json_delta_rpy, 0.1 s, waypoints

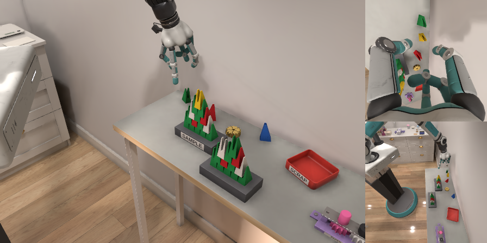R 564 465 196, 35 7 -93, 87 -38 30, 53, tips 0 -57 146, 35 -11 152, -12 -17 93, -15 21 146, -91 -30 145. Base. Camera 352 -503 652, 16 80 -58, 98 -20 -2

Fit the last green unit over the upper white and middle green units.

{"arm": {"position": {"x": 2.3, "y": 46.4, "z": -56.0}, "rotation": {"roll": -2.1, "pitch": 0.4, "yaw": 0.0}, "thumb": {"thumb_x": 0.0, "thumb_y": 0.3, "thumb_z": 0.2}, "index": {"index_x": -5.2, "index_y": 2.1, "index_z": -2.6}, "middle": {"middle_x": 0.0, "middle_y": -0.4, "middle_z": 0.4}, "ring": {"ring_x": 0.0, "ring_y": 0.1, "ring_z": 0.0}, "little": {"little_x": -4.1, "little_y": -1.0, "little_z": -2.8}}, "base": {"forward": 0.1, "left": -0.1, "turn_left": 0.0}}
